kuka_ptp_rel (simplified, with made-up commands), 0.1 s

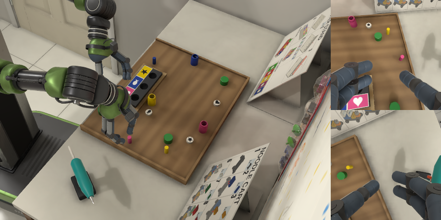R joints 1 8 101 30 -79 113, 589 -196 244, 23 -11 -97, -45 -89 -1, 18, tips 0 -18 146, 12 17 147, -12 17 147. L joints -17 -12 109 47 -69 64, 479 5 210, 60 -23 -77, -38 -93 -1, 39, tips 0 28 146, 12 -27 147, -12 -27 147. Torso joints 807. Base. Camera 896 -762 1201, -19 57 -80, 93 36 3

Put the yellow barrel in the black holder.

R: PTP_REL {A1 0.28, A2 -0.07, A3 0.06, A4 0.23, A5 -0.08, A6 -0.22}
R: GRIP(18.1)
L: PTP_REL {A1 -0.36, A2 0.02, A3 0.04, A4 -0.26, A5 0.20, A6 0.31}
L: GRIP(38.5)
SET_base({forward 7.9, left 24.1, turn_left -1.29})
